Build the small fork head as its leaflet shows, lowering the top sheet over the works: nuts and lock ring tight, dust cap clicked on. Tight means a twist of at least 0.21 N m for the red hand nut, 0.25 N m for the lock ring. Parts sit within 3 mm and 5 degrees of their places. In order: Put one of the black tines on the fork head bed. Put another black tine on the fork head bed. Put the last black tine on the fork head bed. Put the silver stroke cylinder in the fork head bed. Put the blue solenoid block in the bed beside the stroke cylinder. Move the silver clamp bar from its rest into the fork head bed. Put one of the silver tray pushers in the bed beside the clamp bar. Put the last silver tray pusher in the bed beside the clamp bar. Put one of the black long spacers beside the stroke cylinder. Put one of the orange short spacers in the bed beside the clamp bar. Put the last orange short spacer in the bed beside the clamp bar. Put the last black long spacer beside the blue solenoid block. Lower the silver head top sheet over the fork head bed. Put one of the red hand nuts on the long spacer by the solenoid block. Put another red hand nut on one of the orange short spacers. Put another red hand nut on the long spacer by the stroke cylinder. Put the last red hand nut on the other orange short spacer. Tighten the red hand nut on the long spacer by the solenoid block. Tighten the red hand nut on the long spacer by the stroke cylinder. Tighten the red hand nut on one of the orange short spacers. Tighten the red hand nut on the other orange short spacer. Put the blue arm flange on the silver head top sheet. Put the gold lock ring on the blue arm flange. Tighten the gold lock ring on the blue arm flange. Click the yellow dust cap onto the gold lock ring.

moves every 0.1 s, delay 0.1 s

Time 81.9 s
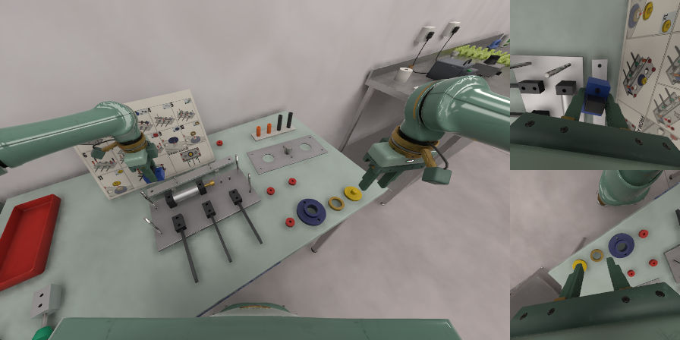C549 R575590312500600499401500487043e629541264 L418612343499600500469500595035e381545282 E500549

L554499510500495500500
L554499511500495500500
L554500511501495500500
L554502510501495500500
L553505510501495500500e542501522
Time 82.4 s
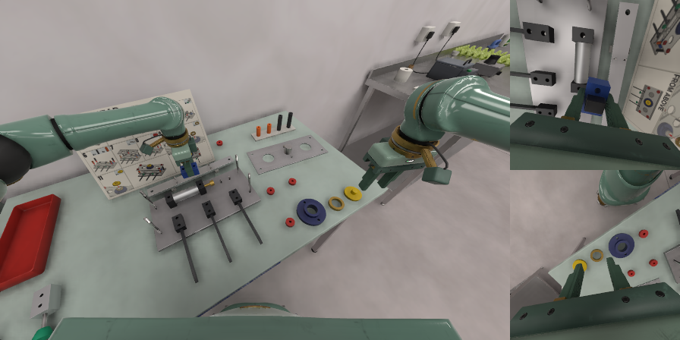C549 R575590311500600499401500487043e629541264 L447613348499600500460500592035e398546296 E500549

L550513509500495499500e542505518
L544520509500495499500
L529523505501497500500
L514521502501499500500
L503513500
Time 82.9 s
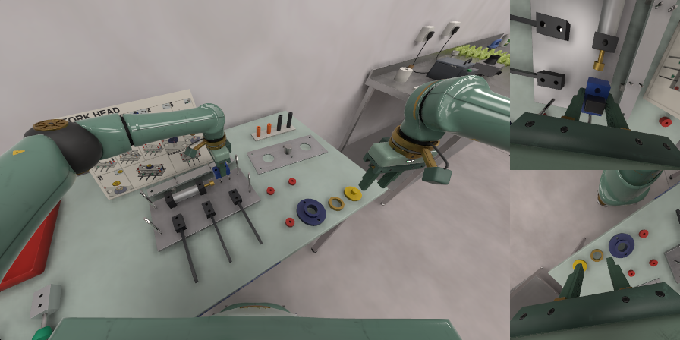C549 R575590311500600499401500487043e629541264 L471622353499600500452500588035e421551304 E500549

L500504500
hold
hold
L500503499501499500500
L499508500
